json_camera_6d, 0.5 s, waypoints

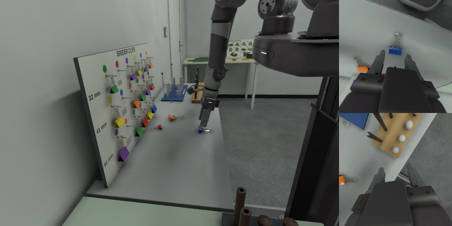R 254 -174 1128, -8 81 58, 87 -23 44, 63. L 151 35 852, -16 90 40, -7 40 -92, 57. Base. Camera 425, -5 -92 -39
{"right": {"position": [0.254, -0.174, 1.128], "rotation": [-0.489, -0.538, 0.686, 0.869, -0.232, 0.438], "gripper": 0.063}, "left": {"position": [0.151, 0.035, 0.852], "rotation": [0.985, 0.175, -0.005, -0.075, 0.396, -0.915], "gripper": 0.057}, "base": [0.000, 0.000, 0.000]}

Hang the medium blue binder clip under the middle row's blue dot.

{"right": {"position": [0.254, -0.174, 1.129], "rotation": [-0.489, -0.538, 0.686, 0.869, -0.232, 0.437], "gripper": 0.063}, "left": {"position": [0.145, 0.070, 0.868], "rotation": [0.986, 0.167, 0.011, -0.058, 0.400, -0.915], "gripper": 0.017}, "base": [0.000, 0.000, 0.000]}
